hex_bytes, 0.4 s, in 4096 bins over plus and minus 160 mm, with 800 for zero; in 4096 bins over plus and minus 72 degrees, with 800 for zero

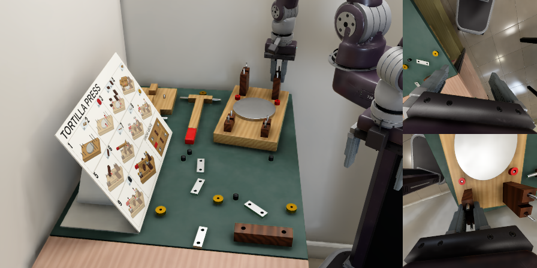R 246 634 1277, 0 100 0, -96 0 26, 21. L 343 545 677, 0 100 0, 73 0 -68, 94. Base. Camera 1602, 0 56 83, 100 1 0

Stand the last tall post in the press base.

8057FE8038008008009D6800805800800800800000800800800
